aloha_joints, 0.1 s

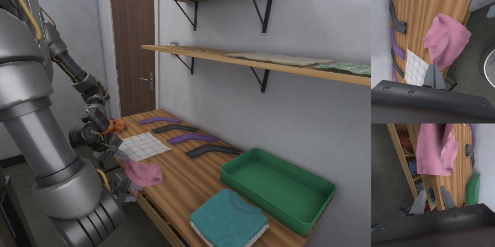R joints 17 19 -114 91 75 -46 -57, 326 -81 17, 76 19 -63, 61 15 78, 37. L joints 33 14 -101 109 -33 -108 53, 326 69 93, 66 14 -74, -72 -16 -67, 2. Torso joints 934. Base. Camera 183 -663 585, 47 78 -41, 87 -49 5
[0.580, 0.249, -1.770, 1.904, -0.574, -1.879, 0.932, 0.01, 0.303, 0.333, -1.990, 1.580, 1.305, -0.803, -0.999, 0.34, 0.934, 0.000, 0.000, 0.000]

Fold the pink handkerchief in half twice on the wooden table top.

[0.579, 0.250, -1.767, 1.905, -0.574, -1.878, 0.930, 0.00, 0.321, 0.368, -1.974, 1.654, 1.257, -0.805, -1.037, 0.30, 0.934, 0.000, 0.000, 0.000]
